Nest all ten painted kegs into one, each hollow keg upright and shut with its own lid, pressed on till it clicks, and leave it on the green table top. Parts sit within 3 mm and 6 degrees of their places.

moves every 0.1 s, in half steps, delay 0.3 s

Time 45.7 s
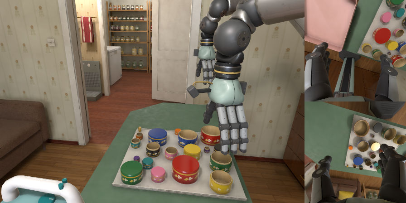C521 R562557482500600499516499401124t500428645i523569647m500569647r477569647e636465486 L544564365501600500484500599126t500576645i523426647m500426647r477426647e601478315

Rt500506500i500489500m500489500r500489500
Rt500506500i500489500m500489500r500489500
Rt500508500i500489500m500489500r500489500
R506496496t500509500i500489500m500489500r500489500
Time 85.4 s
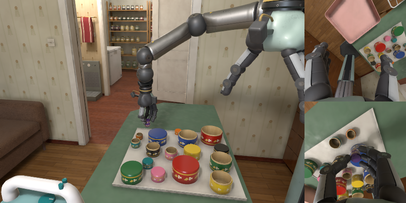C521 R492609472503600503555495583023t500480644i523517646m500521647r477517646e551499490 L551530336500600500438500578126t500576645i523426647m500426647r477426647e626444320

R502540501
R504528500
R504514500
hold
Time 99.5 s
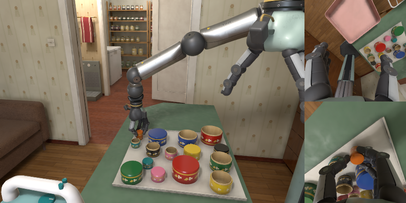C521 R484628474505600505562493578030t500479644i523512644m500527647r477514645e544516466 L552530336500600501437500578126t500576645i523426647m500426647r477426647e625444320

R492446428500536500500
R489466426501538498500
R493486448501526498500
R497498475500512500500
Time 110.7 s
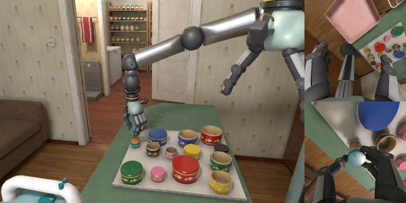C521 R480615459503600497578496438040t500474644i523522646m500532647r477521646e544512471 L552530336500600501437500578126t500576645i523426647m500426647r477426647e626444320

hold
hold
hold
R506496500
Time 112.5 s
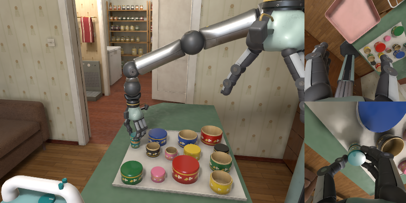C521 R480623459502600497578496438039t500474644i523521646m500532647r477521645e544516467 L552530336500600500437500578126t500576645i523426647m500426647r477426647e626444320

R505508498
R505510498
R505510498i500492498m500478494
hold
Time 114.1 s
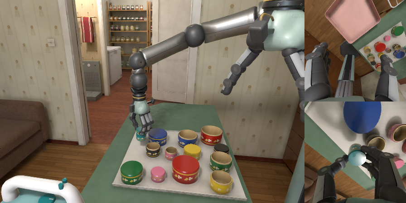C521 R487613455502600497576497435040t500475644i523522646m500533647r477521646e550508484 L552530336500600501438500578126t500576645i523426647m500426647r477426647e626444320

R597496451498514499500
R573498463499510497500
R543498478501506498500
R516502491
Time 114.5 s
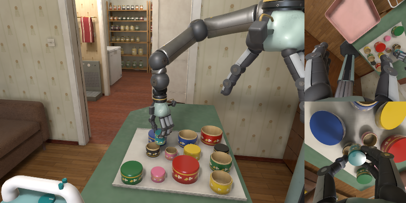C521 R512610443501600497568497426040t500475644i523522646m500533647r477521646e555504494 L551530336500600501437500578126t500576645i523426647m500426647r477426647e626444320

R505508498
R504510500
R504508501
R502504501
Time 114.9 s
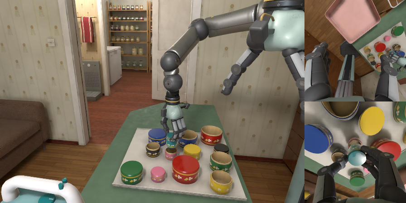C521 R522610437501600497563497423040t500475644i523522646m500533647r477521646e556503495 L552530336500600501437500578126t500576645i523426647m500426647r477426647e626444320

hold
R503498499
hold
hold
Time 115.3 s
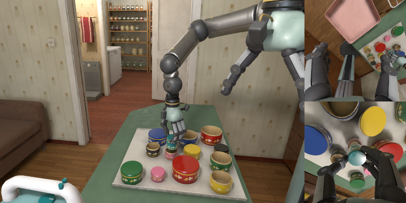C521 R522613437502600497563496423040t500475644i523522646m500533647r477521646e556504495 L551530336500600501438500578126t500576645i523426647m500426647r477426647e626444320

hold
hold
R500498500
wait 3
R502504501498500499500
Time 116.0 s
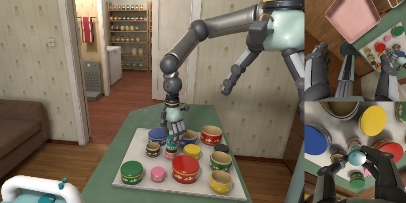C521 R522613437502600497563496423040t500475644i523522646m500533647r477521646e556505495 L551530336500600501437500578126t500576645i523426647m500426647r477426647e626444320

R501512503
R501520503
R502528501501500498500
R503534499
R503536499
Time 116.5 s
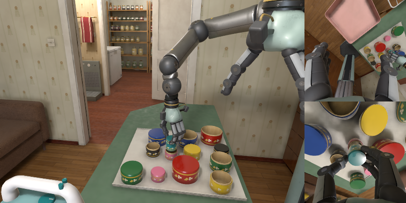C521 R522614438502600496563495423040t500475644i523522646m500533647r477521646e556505494 L552530336500600501437500578126t500576645i523426647m500426647r477426647e626444320

R504528500
R504518501
R504506501
hold
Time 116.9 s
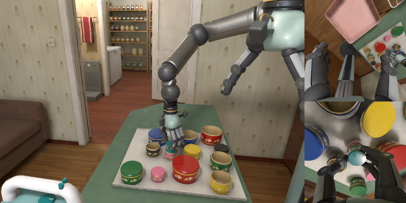C521 R521621437503600496563495423040t500475644i523522646m500533647r477521646e555509492 L551530336500600501437500578126t500576645i523426647m500426647r477426647e626444320

hold
hold
Rt500511497i500495499m500490499r500496499
Rt500499500i500499500m500499500r500499500
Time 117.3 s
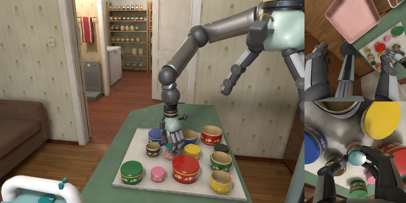C521 R522624438503600496563495423040t500475644i523522646m500533647r477521646e555511491 L552530336500600501437500578126t500576645i523426647m500426647r477426647e626444320

R504498500i500501500m500501500r500501500
hold
Rt500500499i500501500m500501500r500501500
Rt500499500i500501500m500501500r500502500
Rt500495500i500506500m500505500r500506500
Rt500490501i500513500m500507500r500514500
Rt500490501i500513500r500515500
Rt500493500i500507500m500502499r500508500
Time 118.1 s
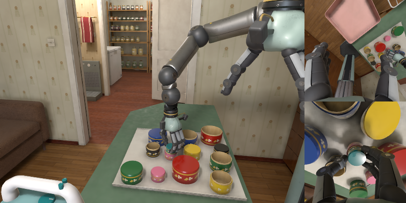C521 R522625438503600496563495423045t500472644i523524646m500535647r477523646e555511491 L552530336500600501437500578126t500576645i523426647m500426647r477426647e626444320

Rt500497500m500499499r500502500
Rm500498499
Rm500497500
Rm500497500
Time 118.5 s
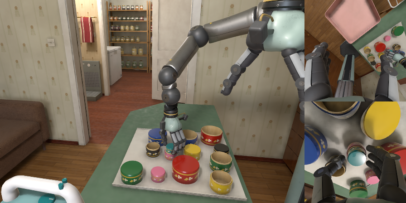C521 R522625438503600496563495423058t500464645i523535646m500541647r477536646e555511491 L552530336500600501437500578126t500576645i523426647m500426647r477426647e626444320

Rm500497500
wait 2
R502484501t500496500i500504500m500503500r500503500
R501468498t500492500i500507500m500507500r500507500
R498458488i500507500
R491458473r500505500
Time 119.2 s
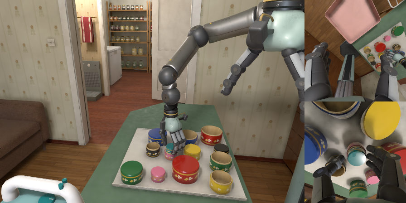C521 R522625438503600496563495423056t500463645i523536646m500536646r477536646e555511491 L552530336500600501437500578126t500576645i523426647m500426647r477426647e626444320

R476472443501500503500
R460490411503500503500
R455498392506500502500 L503500499
R452498388
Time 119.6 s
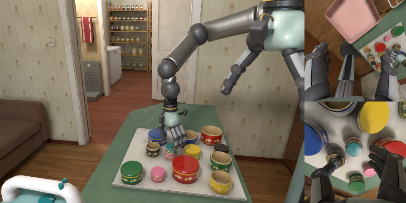C521 R520616434503600496563495423069t500456645i523543646m500543646r477543646e555508492 L552530337500600500437500578126t500576645i523426647m500426647r477426647e626444320

R461498405503500503500
R473498429503500503500e476510419
R487502462e485500451
R496506488e494502476
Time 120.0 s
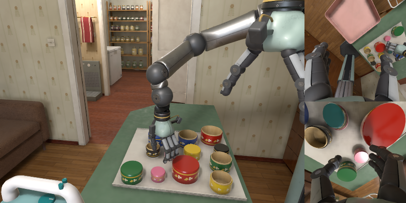C521 R509616411501600498564498423070t500455645i523543646m500543646r477543646e547518473 L551531336500600501437500578126t500576645i523426647m500426647r477426647e626444320

R503510499
R502508501
hold
hold
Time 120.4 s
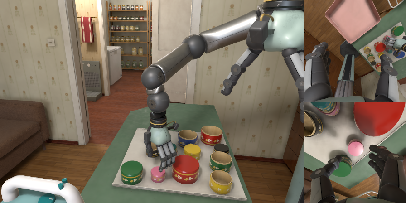C521 R506617404500600500564500423070t500455645i523543646m500543646r477543646e544519462 L552530336500600500438500578126t500576645i523426647m500426647r477426647e626444320

R504498500
hold
hold
hold
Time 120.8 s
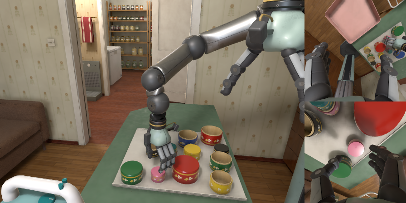C521 R506618404500600500564500423070t500455645i523543646m500543646r477543646e544520462 L551530336500600501437500578126t500576645i523426647m500426647r477426647e626444320

R504506500
R506520500
R506540500
R504554500t500502500i500498500m500498500r500498500
R504546500t500505500i500495500m500495500r500495500
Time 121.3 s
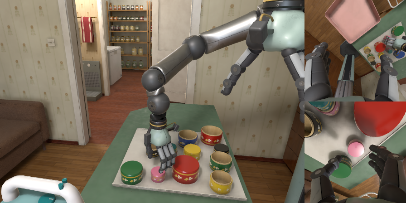C521 R506619404500600500564500423070t500455645i523543646m500543646r477543646e544520462 L552530337500600501437500578126t500576645i523426647m500426647r477426647e626444320

R502528501t500507500i500496500m500497500r500497500
R502510501t500501500i500499500m500499500r500499500
Rt500501500i500499500m500499500r500499500
Rt500508499i500495500m500495500r500495500
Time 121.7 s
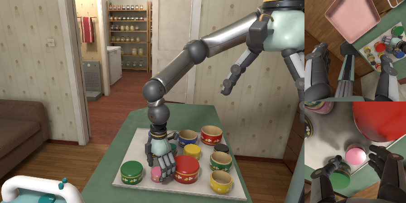C521 R507629404501600500564500423067t500457645i523542646m500542646r477542646e546525459 L551530336500600501437500578126t500576645i523426647m500426647r477426647e626444320

Rt500501500i500499500m500499500r500499500
Rt500504500i500496500m500496500r500496500
Rt500505500i500494500m500494500r500494500
Rt500509500i500491500m500491500r500491500
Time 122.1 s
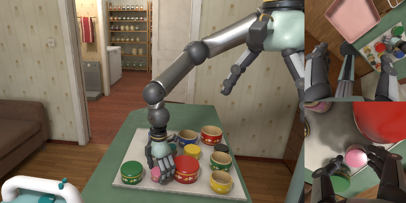C521 R507631404500600500564500423062t500460645i523540646m500540646r477540646e546525458 L552530336500600501438500578126t500576645i523426647m500426647r477426647e626444320

Rt500504500i500489500m500497500r500489500
Rt500505500i500499500r500499500
Rt500514497i500497499m500491498r500497499
Rt500523493i500494498m500486497r500494498
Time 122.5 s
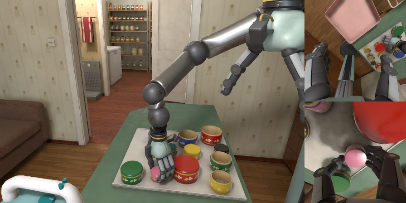C521 R507631404500600500564500423053t500465645i523533646m500535647r477533647e546525458 L551530336500600501437500578126t500576645i523426647m500426647r477426647e626444320

Rt500523493i500492498m500484497r500491498
Rt500524492i500489497m500479496r500488497
Ri500489498
hold
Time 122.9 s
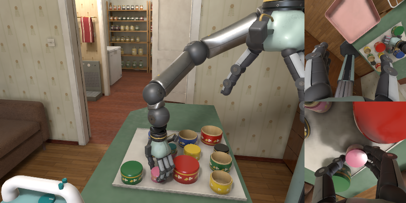C521 R507631404500600500564500423051t500468645i523529646m500537647r477529646e546525458 L552530336500600501437500578126t500576645i523426647m500426647r477426647e626444320

Ri500490498
R503496499
R503486499
R504470501
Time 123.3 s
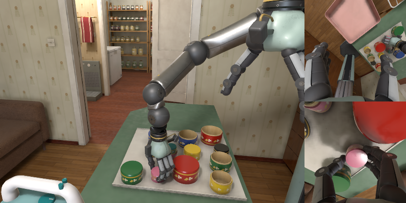C521 R507631404500600500564500423050t500469644i523528646m500537647r477529646e546525458 L552530336500600501437500578126t500576645i523426647m500426647r477426647e626444320

R507444509
R514422523
R529418552
R541432581498500499500
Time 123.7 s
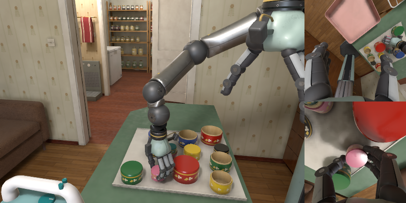C521 R507628404500600500564500423050t500469644i523528646m500537647r477529646e546524459 L551530336500600501437500578126t500576645i523426647m500426647r477426647e626444320

R550460600
R554482608
R546494594499500497500
R535496574496500499500
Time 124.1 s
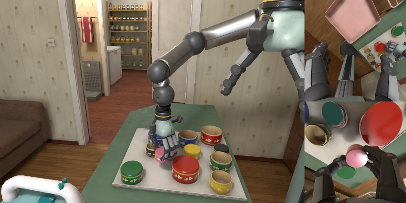C521 R511614412500600499564500423050t500469644i523528646m500537647r477529646e547515475 L551530336500600501438500578126t500576645i523426647m500426647r477426647e626444320

R523498544
R512500518
R505504504
R504510501
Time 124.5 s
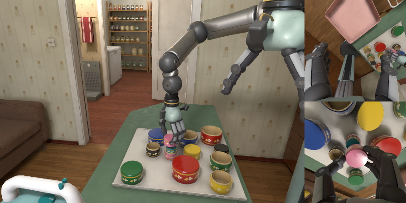C521 R521611435500600498563498423050t500469644i523528646m500537647r477529646e555505494 L552530337500600500437500578126t500576645i523426647m500426647r477426647e626444320

R504510500
R504508501
R502502501
hold
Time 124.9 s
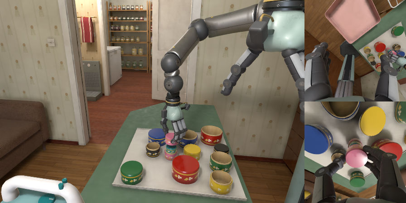C521 R522611437501600497563497423050t500469644i523528646m500537647r477529646e556504495 L552530336500600501437500578126t500576645i523426647m500426647r477426647e626444320

hold
hold
R500504500503500499500
R500510500
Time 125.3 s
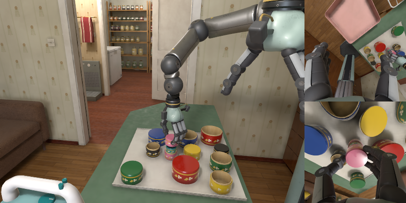C521 R522613438501600497563497423050t500469644i523528646m500537647r477529646e556504495 L552530337500600500438500578126t500576645i523426647m500426647r477426647e626444320

R501516498
R501522498
R502526501
R502528501
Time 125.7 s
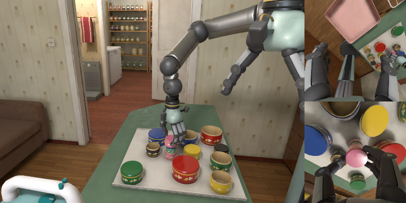C521 R522614437501600498563498423050t500469644i523528646m500537647r477529646e556506494 L552530336500600501437500578126t500576645i523426647m500426647r477426647e626444320

R503522499
R504520501
R503520503
R503524503
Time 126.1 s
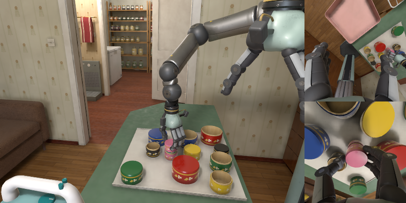C521 R522620437502600498563497423050t500469644i523527645m500536647r477528646e555508492 L552530336500600501437500578126t500576645i523426647m500426647r477426647e626444320

R502522501r500491499
R504524501t500525492m500482497r500491498
R503526503
hold
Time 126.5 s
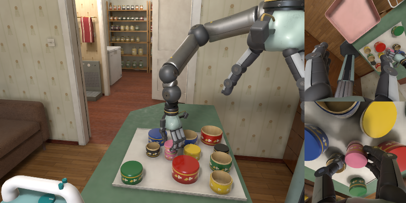C521 R522622437502600497563497423050t500468644i523528645m500536646r477528645e555510491 L552530336500600501437500578126t500576645i523426647m500426647r477426647e625444321

hold
R504498500
hold
R504502500
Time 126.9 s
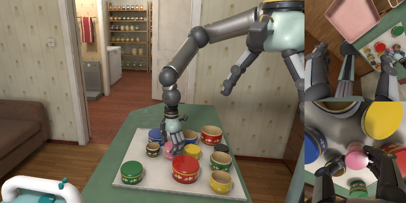C521 R522625437502600498563497423050t500469644i523528646m500537646r477528645e555512491 L551531336501600501437500578126t500576645i523426647m500426647r477426647e625445321

R503504499
R503504499
hold
hold
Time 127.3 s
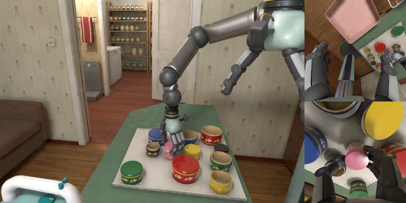C521 R522625437501600498563498423050t500469644i523528646m500537647r477528645e555511491 L552530336500600500438500578126t500576645i523426647m500426647r477426647e626444320

hold
R504508501
R504510501
hold
R504508500
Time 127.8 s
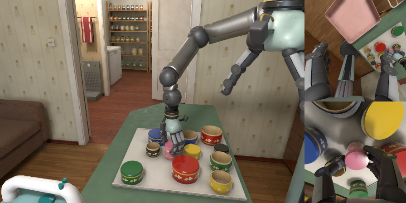C521 R522625437501600498563498423050t500469644i523528646m500537647r477528645e555512491 L552530336500600501437500578126t500576645i523426647m500426647r477426647e626444320

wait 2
R504502500
R504494500
R504474500
R502450501
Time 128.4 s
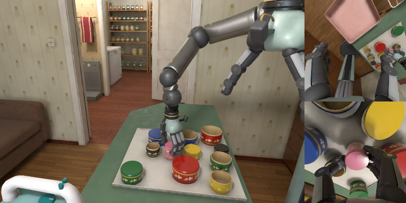C521 R522626437501600498563498423050t500469644i523528646m500537647r477528645e555512491 L552530336500600501437500578126t500576645i523426647m500426647r477426647e626444320

R495432502
R485430505
R458446513
R428464523
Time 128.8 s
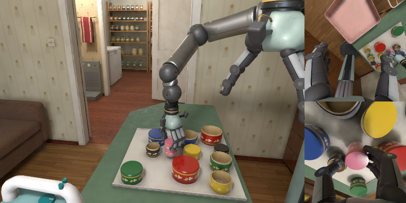C521 R521619438501600498563498423050t500469644i523528646m500537647r477528645e555509492 L551530337500600501438500578126t500576645i523426647m500426647r477426647e626444320

R422484527e481504473
R430494524
R457496515500500500500
R487498506t500523493i500489497m500480496r500490498
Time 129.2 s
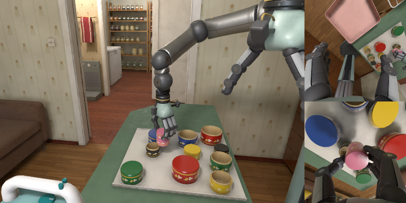C521 R510609441501600498563498423050t500469644i523528646m500537647r477528645e554505493 L552530336500600501437500578126t500576645i523426647m500426647r477426647e626444320

R500500500
R503506499
R504510501
R502508501
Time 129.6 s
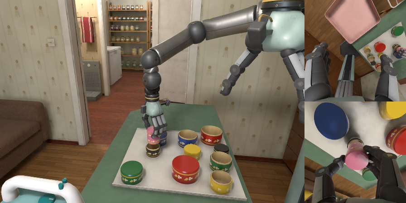C521 R502609444502600498563497423050t500469644i523528646m500537647r477528646e552506489 L551530336500600501438500578126t500576645i523426647m500426647r477426647e626444320

R502504501
hold
hold
hold
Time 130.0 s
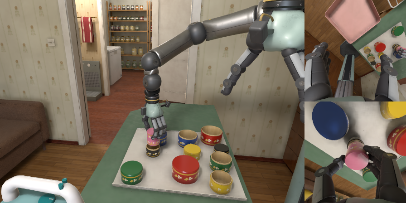C521 R502611444502600498563497423050t500469644i523528646m500537647r477528646e552507488 L551530336500600501437500578126t500576645i523426647m500426647r477426647e626444320

R504496500
hold
hold
hold
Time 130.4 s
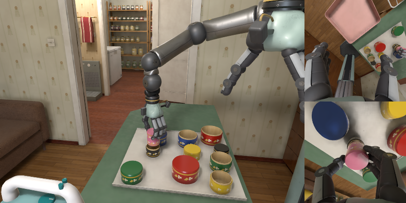C521 R502612444502600498563498423050t500469644i523528646m500537647r477528646e552507488 L552530336500600501437500578126t500576645i523426647m500426647r477426647e626444320

R503502499499500504500
R503506497500500506500
R503514499500500506500
R503518499
R503526499499500502500
R503530499
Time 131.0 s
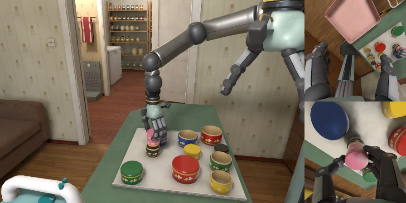C521 R502613444500600498563499423050t500469644i523528646m500537647r477528646e552507489 L551530336500600501437500578126t500576645i523426647m500426647r477426647e626444320

R502532501
R503528499
R504520500
R504512501
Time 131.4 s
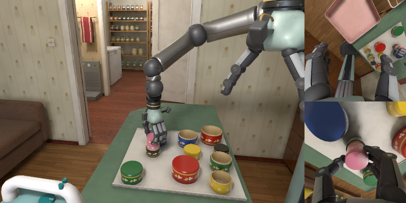C521 R502618444498600498563499423050t500469644i523528646m500537647r477528646e552509488 L552530336500600501437500578126t500576645i523426647m500426647r477426647e626444320

hold
hold
hold
R503500499t500517496i500492498m500485498r500492499
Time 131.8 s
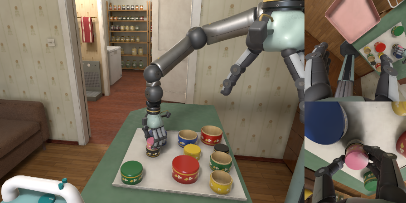C521 R502624444498600498563499423050t500469644i523528646m500537647r477528646e552512486 L551530336500600501437500578126t500576645i523426647m500426647r477426647e626444320

Rt500506499i500497500m500495500r500497500
Rt500499500i500501500m500501500r500501500
hold
Ri500501500m500501500r500501500
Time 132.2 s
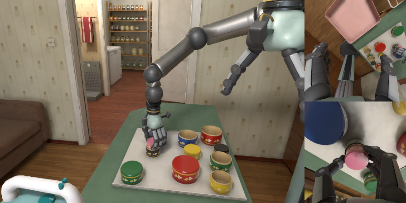C521 R502624444498600497563499423050t500469644i523528646m500537647r477528646e552512486 L552530336500600501437500578126t500576645i523426647m500426647r477426647e626444320

Rt500500499i500502501m500501500r500501500
Rt500498500i500504501m500503500r500503500
Rt500493500i500511501m500506500r500510500
Rt500490501i500515501m500506500r500513500
